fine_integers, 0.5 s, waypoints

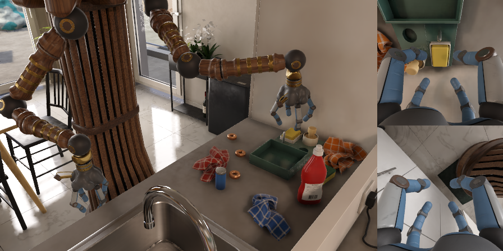R 278 -436 780, 0 0 -100, 0 100 0, 70, tips 0 -45 179, 45 0 179, 0 45 179, -45 0 179. L 826 255 1027, 3 19 -98, -78 -61 -14, 88, tips 0 54 179, 54 0 178, 0 -54 179, -53 0 179. Base. Camera 1223 -991 1686, -54 69 -48, 80 60 -3
27824,-43596,77955,-2,-31395,-32,6954,0,-4457,17875,4455,2,17886,-1,4457,17885,-4457,2,17885,82550,25533,102681,-26635,12826,873,8813,0,5415,17860,5385,-7,17850,15,-5358,17867,-5345,21,17869,0,0,0

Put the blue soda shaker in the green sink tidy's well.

27815,-43586,77951,-1,-31383,-14,7004,0,-4459,17892,4494,2,17897,-1,4495,17896,-4495,2,17896,80602,18174,104417,-26422,14557,816,6555,0,4504,17763,4463,-6,17758,15,-4328,17777,-4315,22,17780,11,-2,0
